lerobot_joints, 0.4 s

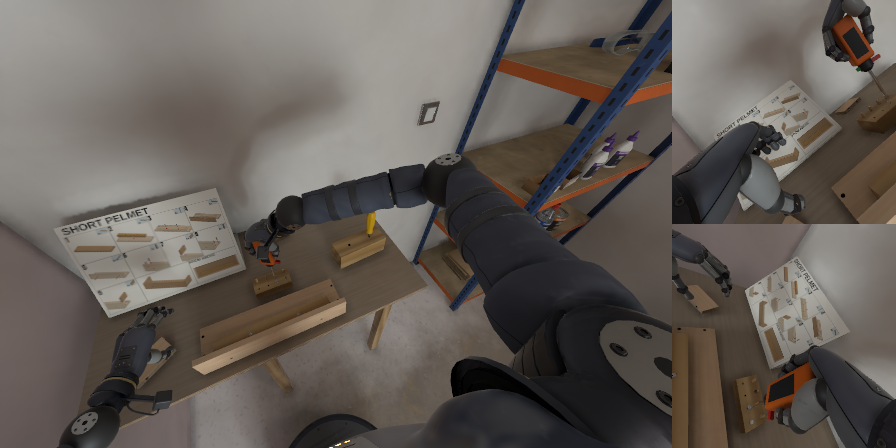R joints 81 28 -104 91 59 -38 34, 577 -17 1051, 4 1 -100, 71 71 3, 36, tips 4 21 123, 21 69 125, 5 73 126, -12 76 122, -27 69 109. L joints -4 52 -33 104 -56 -17 104, 508 260 971, 57 -19 -80, -78 19 -60, 76, tips 15 -1 124, 21 -92 125, 4 -92 125, -13 -93 121, -27 -92 108. Torso joints 890. Base. Camera 124 -32 1602, 63 -28 -72, -41 -91 0
{"right_j1.pos": 81.4, "right_j2.pos": 28.1, "right_j3.pos": -104.1, "right_j4.pos": 91.4, "right_j5.pos": 58.6, "right_j6.pos": -37.6, "right_j7.pos": 34.0, "right_grip.pos": 37, "right_thumb_x.pos": 4.0, "right_thumb_y.pos": 20.6, "right_thumb_z.pos": 123.0, "right_index_x.pos": 21.0, "right_index_y.pos": 68.8, "right_index_z.pos": 125.1, "right_middle_x.pos": 4.7, "right_middle_y.pos": 73.5, "right_middle_z.pos": 125.6, "right_ring_x.pos": -11.8, "right_ring_y.pos": 76.4, "right_ring_z.pos": 121.6, "right_little_x.pos": -27.1, "right_little_y.pos": 69.1, "right_little_z.pos": 109.3, "left_j1.pos": -4.4, "left_j2.pos": 52.0, "left_j3.pos": -32.9, "left_j4.pos": 104.4, "left_j5.pos": -56.0, "left_j6.pos": -16.8, "left_j7.pos": 104.0, "left_grip.pos": 79, "left_thumb_x.pos": 14.9, "left_thumb_y.pos": -1.0, "left_thumb_z.pos": 124.1, "left_index_x.pos": 21.1, "left_index_y.pos": -92.1, "left_index_z.pos": 125.2, "left_middle_x.pos": 4.5, "left_middle_y.pos": -91.8, "left_middle_z.pos": 124.9, "left_ring_x.pos": -12.9, "left_ring_y.pos": -92.7, "left_ring_z.pos": 121.1, "left_little_x.pos": -27.1, "left_little_y.pos": -92.3, "left_little_z.pos": 108.1, "t1.pos": 889.7, "forward.pos": 0.0, "left.pos": 0.0, "turn_left.pos": 0.0}

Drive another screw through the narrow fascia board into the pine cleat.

{"right_j1.pos": 80.1, "right_j2.pos": 27.9, "right_j3.pos": -104.0, "right_j4.pos": 91.2, "right_j5.pos": 55.9, "right_j6.pos": -37.6, "right_j7.pos": 35.7, "right_grip.pos": 21, "right_thumb_x.pos": 9.5, "right_thumb_y.pos": 52.5, "right_thumb_z.pos": 113.1, "right_index_x.pos": 20.5, "right_index_y.pos": 54.2, "right_index_z.pos": 120.8, "right_middle_x.pos": 4.7, "right_middle_y.pos": 62.6, "right_middle_z.pos": 122.5, "right_ring_x.pos": -11.6, "right_ring_y.pos": 71.3, "right_ring_z.pos": 120.7, "right_little_x.pos": -27.1, "right_little_y.pos": 68.9, "right_little_z.pos": 109.3, "left_j1.pos": -4.4, "left_j2.pos": 52.0, "left_j3.pos": -32.9, "left_j4.pos": 104.4, "left_j5.pos": -56.0, "left_j6.pos": -16.7, "left_j7.pos": 104.0, "left_grip.pos": 79, "left_thumb_x.pos": 15.0, "left_thumb_y.pos": -1.0, "left_thumb_z.pos": 124.1, "left_index_x.pos": 21.2, "left_index_y.pos": -92.2, "left_index_z.pos": 125.2, "left_middle_x.pos": 4.5, "left_middle_y.pos": -92.0, "left_middle_z.pos": 124.9, "left_ring_x.pos": -12.8, "left_ring_y.pos": -92.8, "left_ring_z.pos": 121.1, "left_little_x.pos": -27.4, "left_little_y.pos": -94.3, "left_little_z.pos": 108.0, "t1.pos": 889.9, "forward.pos": 0.0, "left.pos": 0.0, "turn_left.pos": 0.0}
